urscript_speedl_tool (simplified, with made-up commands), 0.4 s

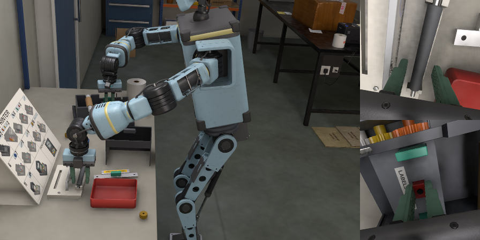R -284 880 1929, -1 100 0, -96 -1 -26, 17. L -305 925 1341, 0 100 0, 100 -1 6, 40. Base. Camera 959, 3 44 90, 100 -7 0

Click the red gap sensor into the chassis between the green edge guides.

right: speedl(in_tool([0.000, -0.001, -0.030, 0.00, 0.00, 0.00]), a=5)
right: rq_move(255)
left: speedl(in_tool([0.000, 0.000, 0.000, 0.00, 0.00, 0.00]), a=5)
left: rq_move(163)
set_base([0.000, 0.000, 0.000])
